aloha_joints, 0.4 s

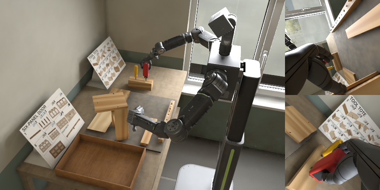R joints 80 62 -103 81 69 -33 30, 596 -387 1006, 0 0 -100, 100 5 0, 40, tips 13 13 105, 17 67 105, 3 65 106, -10 65 102, -23 63 92. L joints 40 54 -59 89 124 -50 -151, 518 165 999, 65 -50 -57, 64 77 6, 65, tips 12 -1 105, 17 -78 105, 4 -78 105, -11 -78 102, -23 -79 90. Torso joints 874. Base. Camera 96 1470 2134, 22 -78 -58, -96 -28 2
[0.701, 0.941, -1.035, 1.561, 2.169, -0.864, -2.627, 0.81, 0.012, -0.001, 0.105, 0.017, -0.078, 0.105, 0.004, -0.078, 0.105, -0.011, -0.078, 0.102, -0.023, -0.079, 0.090, 1.389, 1.083, -1.799, 1.417, 1.201, -0.575, 0.530, 0.50, 0.013, 0.013, 0.105, 0.017, 0.067, 0.105, 0.003, 0.065, 0.106, -0.010, 0.065, 0.102, -0.023, 0.063, 0.092, 0.874, 0.000, 0.000, 0.000]

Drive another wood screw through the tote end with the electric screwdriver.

[0.702, 0.941, -1.036, 1.561, 2.168, -0.864, -2.626, 0.80, 0.012, -0.001, 0.105, 0.017, -0.078, 0.105, 0.004, -0.078, 0.105, -0.010, -0.079, 0.102, -0.023, -0.079, 0.090, 1.355, 1.061, -1.801, 1.381, 1.206, -0.537, 0.514, 0.48, 0.012, 0.015, 0.105, 0.017, 0.067, 0.105, 0.004, 0.064, 0.105, -0.010, 0.065, 0.102, -0.023, 0.062, 0.092, 0.874, 0.000, 0.000, 0.000]
